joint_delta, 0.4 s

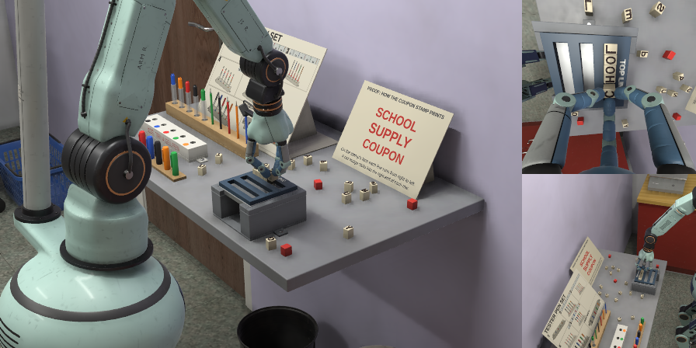R joints -8 10 128 6 28 31, 383 73 115, 12 8 -99, 88 -48 7, 9, tips 0 -15 146, 15 8 146, -4 3 141. Torso joints 291. Base. Camera -531 -1244 868, 50 75 -43, 82 -57 -4

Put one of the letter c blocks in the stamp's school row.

R503508509519481483491t500512494i489485492m503499498 B500500500
